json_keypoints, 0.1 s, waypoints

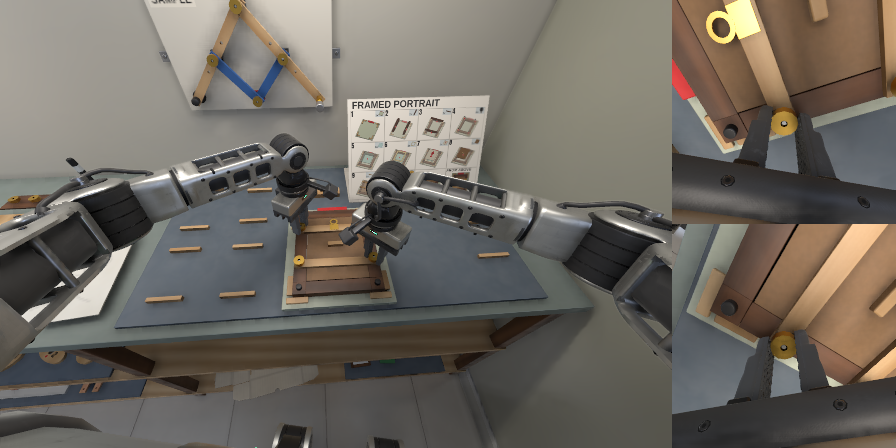R 447 -45 60, 0 0 -100, 56 83 0, 22. L 520 144 60, 0 0 -100, -93 38 0, 23. Base. Head 6 48. Camera 118 8 526, 67 7 -74, 11 -99 0
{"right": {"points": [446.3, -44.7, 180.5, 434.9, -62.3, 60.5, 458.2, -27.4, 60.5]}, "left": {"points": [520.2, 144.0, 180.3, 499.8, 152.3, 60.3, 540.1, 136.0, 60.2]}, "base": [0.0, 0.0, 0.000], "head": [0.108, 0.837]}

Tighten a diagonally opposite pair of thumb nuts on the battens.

{"right": {"points": [446.1, -45.4, 178.8, 431.0, -67.8, 58.8, 461.1, -23.0, 58.8]}, "left": {"points": [520.1, 143.9, 178.7, 494.5, 153.8, 58.7, 545.3, 134.1, 58.6]}, "head": [0.111, 0.837]}
